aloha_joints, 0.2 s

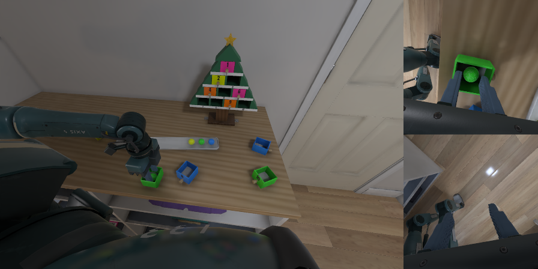R joints 19 125 -41 134 105 -56 36, 248 -420 118, -1 0 -100, -26 -97 1, 60. L joints 86 86 -106 138 -105 77 -21, 282 314 41, 1 0 -100, 96 27 1, 31. Torso joints 404. Base. Head 26 43. Camera 104 36 487, 66 32 -68, 44 -90 0
[1.507, 1.496, -1.847, 2.400, -1.836, 1.345, -0.364, 0.28, 0.335, 2.181, -0.722, 2.336, 1.825, -0.978, 0.627, 0.54, 0.404, 0.000, 0.000, 0.000, 0.452, 0.750]

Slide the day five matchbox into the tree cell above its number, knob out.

[1.545, 1.504, -1.798, 2.412, -1.767, 1.411, -0.348, 0.28, 0.335, 2.181, -0.721, 2.336, 1.825, -0.979, 0.627, 0.54, 0.404, 0.000, 0.000, 0.000, 0.453, 0.750]
